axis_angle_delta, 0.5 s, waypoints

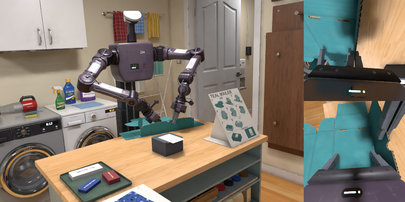R 384 8 878, 7 66 -75, 99 -11 0, 100. L 467 45 914, -8 -37 -92, 99 -13 -4, 3. Base. Camera 1741 -859 1366, -84 50 -20, 52 85 -5

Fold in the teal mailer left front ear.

right position: 6.0 -6.3 0.6; rotation: -0.96 0.06 0.27 25.4
left position: 4.7 0.5 -1.0; rotation: 0.03 -0.12 0.99 7.3; gripper: 0.0
base: 0.0 0.0 0.0
